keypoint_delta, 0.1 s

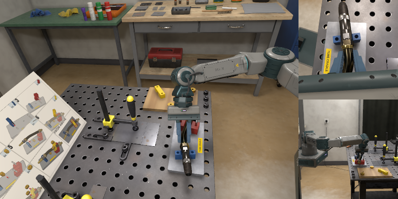R 80 571 479, -3 84 -55, -100 1 7, 22. Base. Camera 626, -5 62 78, 100 8 0

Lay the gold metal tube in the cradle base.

R499504501480499501522499498 B500500500
